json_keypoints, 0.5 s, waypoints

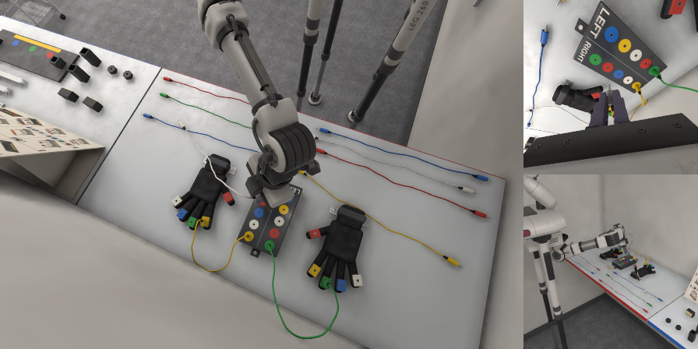R 797 20 982, 26 -18 -95, 56 83 -1, 10. Base. Camera 873 119 1534, -21 -21 -95, -50 86 -7
{"arm": {"points": [766.0, 42.2, 1095.8, 788.3, 7.5, 982.1, 805.2, 32.7, 981.7]}, "base": [0.0, 0.0, 0.000]}

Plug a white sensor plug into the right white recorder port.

{"arm": {"points": [778.3, 60.3, 1071.7, 841.4, 24.8, 975.4, 848.4, 43.6, 975.2]}}
